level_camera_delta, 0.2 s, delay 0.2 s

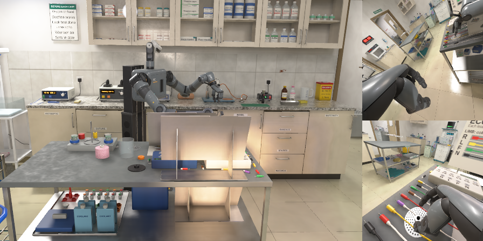R 309 608 1906, 41 89 18, 26 8 -96, 23, tips 17 18 124, 26 74 125, 6 43 75, -13 40 67. L 304 434 2477, 1 100 0, -72 1 70, 12, tips 17 -27 123, 25 -66 125, 6 -44 75, -13 -40 67. Base. Camera 656, 0 24 97, 100 -2 0

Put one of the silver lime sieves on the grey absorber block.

R500505500501503500483t501508499i499491498m500500499r500500500 L500500500500500500501t500500500i500500500m500500500r500500499 B500500500
